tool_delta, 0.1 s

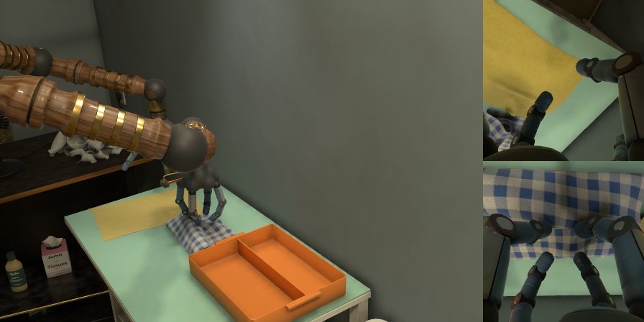R -184 832 1513, 0 100 0, 26 0 96, 50, tips 0 -35 179, 33 0 179, 0 35 179, -34 0 179. L -335 791 1832, 0 100 0, -24 1 97, 53, tips 0 37 179, 146 0 157, 0 -36 179, -146 0 157. Base. Camera 900, -3 40 92, 100 7 0

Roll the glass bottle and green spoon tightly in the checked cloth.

R495506484499499500499t500500500i501501501m500500501r499500501 L500500500500500500499t500499500i500500500m500500500r500500500 B500500500
